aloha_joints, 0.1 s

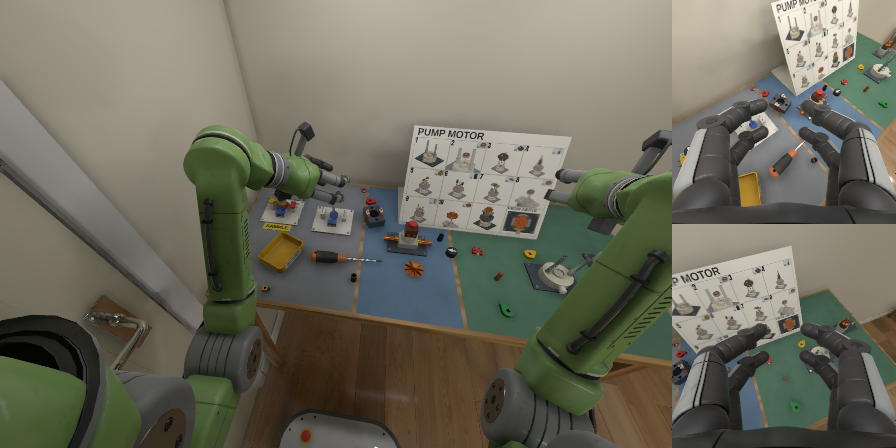R joints 23 -22 96 81 45 -124 134, 520 -375 317, 76 -30 -57, -37 -93 -1, 37, tips 18 -26 147, 18 26 147, -18 27 147, -18 -27 147. L joints 3 -16 83 83 79 -126 114, 545 83 275, 63 -52 -57, -64 -77 0, 36, tips 18 26 147, 18 -26 146, -18 -27 146, -18 27 147. Torso joints 622. Base. Camera 109 11 627, 66 10 -74, 15 -99 0
[0.053, -0.282, 1.450, 1.450, 1.378, -2.207, 1.997, 0.29, 0.018, 0.026, 0.147, 0.018, -0.026, 0.146, -0.018, -0.027, 0.146, -0.018, 0.027, 0.147, 0.393, -0.392, 1.679, 1.419, 0.779, -2.172, 2.335, 0.29, 0.018, -0.026, 0.147, 0.018, 0.026, 0.147, -0.018, 0.027, 0.147, -0.018, -0.027, 0.147, 0.622, 0.000, 0.000, 0.000]

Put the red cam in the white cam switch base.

[0.053, -0.268, 1.440, 1.437, 1.374, -2.200, 1.990, 0.29, 0.018, 0.026, 0.147, 0.018, -0.026, 0.147, -0.018, -0.027, 0.147, -0.018, 0.026, 0.146, 0.386, -0.378, 1.670, 1.406, 0.767, -2.165, 2.333, 0.29, 0.018, -0.026, 0.147, 0.018, 0.027, 0.147, -0.018, 0.027, 0.147, -0.018, -0.027, 0.147, 0.622, 0.018, 0.001, 0.001]
